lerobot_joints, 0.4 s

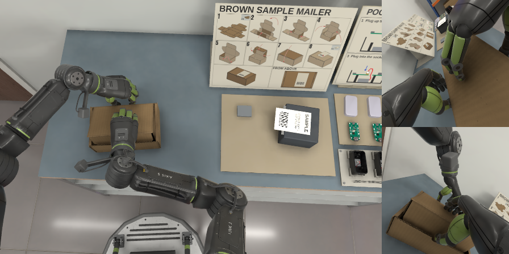R joints 38 15 -64 112 -7 -87 66, 479 19 108, 30 9 -95, 95 3 31, 67, tips 15 7 124, 21 89 126, 4 90 126, -13 88 122, -27 89 109. L joints 69 14 -76 50 100 -60 -57, 586 22 69, 0 0 -100, -14 99 0, 25, tips 15 -27 124, 21 -67 125, 4 -67 125, -12 -68 121, -27 -70 109. Torso joints 452. Base. Camera 187 -185 1014, 31 -1 -95, -4 -100 0
{"right_j1.pos": 37.7, "right_j2.pos": 14.7, "right_j3.pos": -64.3, "right_j4.pos": 111.9, "right_j5.pos": -7.4, "right_j6.pos": -86.9, "right_j7.pos": 66.4, "right_grip.pos": 70, "right_thumb_x.pos": 14.8, "right_thumb_y.pos": 7.4, "right_thumb_z.pos": 124.2, "right_index_x.pos": 20.9, "right_index_y.pos": 88.5, "right_index_z.pos": 125.6, "right_middle_x.pos": 4.1, "right_middle_y.pos": 90.3, "right_middle_z.pos": 125.8, "right_ring_x.pos": -12.9, "right_ring_y.pos": 87.7, "right_ring_z.pos": 122.0, "right_little_x.pos": -27.4, "right_little_y.pos": 89.1, "right_little_z.pos": 109.1, "left_j1.pos": 69.5, "left_j2.pos": 14.2, "left_j3.pos": -76.3, "left_j4.pos": 50.2, "left_j5.pos": 100.1, "left_j6.pos": -60.1, "left_j7.pos": -57.1, "left_grip.pos": 26, "left_thumb_x.pos": 15.3, "left_thumb_y.pos": -26.6, "left_thumb_z.pos": 124.0, "left_index_x.pos": 21.3, "left_index_y.pos": -67.0, "left_index_z.pos": 125.3, "left_middle_x.pos": 4.0, "left_middle_y.pos": -66.9, "left_middle_z.pos": 125.4, "left_ring_x.pos": -12.3, "left_ring_y.pos": -68.0, "left_ring_z.pos": 121.5, "left_little_x.pos": -27.2, "left_little_y.pos": -70.3, "left_little_z.pos": 109.5, "t1.pos": 451.7, "forward.pos": 0.0, "left.pos": 0.0, "turn_left.pos": 0.0}

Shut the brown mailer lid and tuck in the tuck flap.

{"right_j1.pos": 37.8, "right_j2.pos": 14.5, "right_j3.pos": -65.0, "right_j4.pos": 112.8, "right_j5.pos": -6.9, "right_j6.pos": -88.4, "right_j7.pos": 66.9, "right_grip.pos": 50, "right_thumb_x.pos": 15.3, "right_thumb_y.pos": 15.6, "right_thumb_z.pos": 124.2, "right_index_x.pos": 20.9, "right_index_y.pos": 84.5, "right_index_z.pos": 125.6, "right_middle_x.pos": 4.1, "right_middle_y.pos": 88.0, "right_middle_z.pos": 125.6, "right_ring_x.pos": -11.9, "right_ring_y.pos": 87.7, "right_ring_z.pos": 122.0, "right_little_x.pos": -27.4, "right_little_y.pos": 86.1, "right_little_z.pos": 109.1, "left_j1.pos": 69.5, "left_j2.pos": 14.3, "left_j3.pos": -76.3, "left_j4.pos": 50.3, "left_j5.pos": 100.0, "left_j6.pos": -60.0, "left_j7.pos": -57.1, "left_grip.pos": 27, "left_thumb_x.pos": 14.6, "left_thumb_y.pos": -26.1, "left_thumb_z.pos": 124.0, "left_index_x.pos": 21.4, "left_index_y.pos": -66.8, "left_index_z.pos": 125.3, "left_middle_x.pos": 4.0, "left_middle_y.pos": -67.0, "left_middle_z.pos": 125.5, "left_ring_x.pos": -12.3, "left_ring_y.pos": -67.9, "left_ring_z.pos": 121.3, "left_little_x.pos": -27.3, "left_little_y.pos": -70.4, "left_little_z.pos": 109.5, "t1.pos": 451.8, "forward.pos": 0.0, "left.pos": -0.1, "turn_left.pos": 0.0}
